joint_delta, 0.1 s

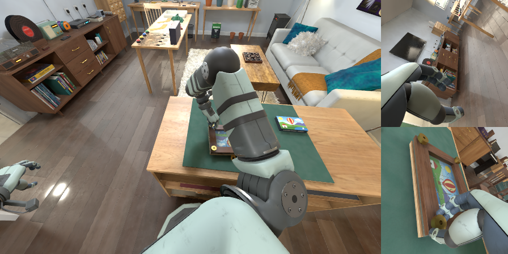R joints 123 11 -5 86 39 -67 128, 412 -379 58, 0 -1 -100, -99 -14 0, 19, tips 12 23 104, 19 55 105, 5 54 105, -8 36 47. L joints 161 61 2 124 10 25 -71, 524 328 156, 41 10 -91, -89 27 -37, 39, tips 12 -13 105, 20 -65 105, 5 -65 105, -8 -34 55. Torso joints 675. Base. Head -34 52. Camera 116 -41 601, 51 -34 -79, -56 -83 0

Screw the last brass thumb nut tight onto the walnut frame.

R495508504490503492512501t500499500i500501500m500501500r500499501 L499499501499500500501501t500500500i500500500m500500500r500500500 B500500500
